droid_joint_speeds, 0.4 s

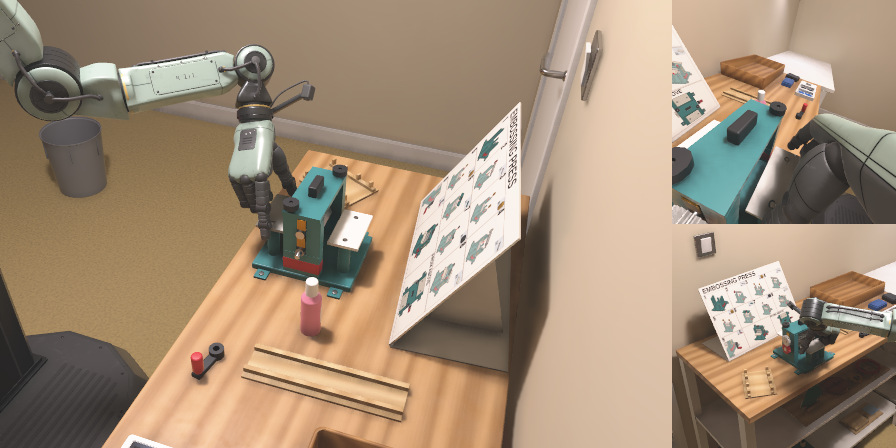R joints -37 19 77 -40 -102 127, 585 189 89, 34 2 -94, 1 -100 -2, 82, tips 19 -13 148, 19 125 148, 8 53 89, -13 48 79. Torso joints 763. Camera 938 -666 774, -22 76 -61, 95 31 5

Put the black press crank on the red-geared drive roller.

[-0.01, -0.03, 0.24, -0.03, -0.17, -0.14, 0.29, 0.000, 0.000, 0.000, 0.000, 0.000, 0.000, 0.000, 0.000, 0.000, 0.000, 0.000, 0.000, 0.000]
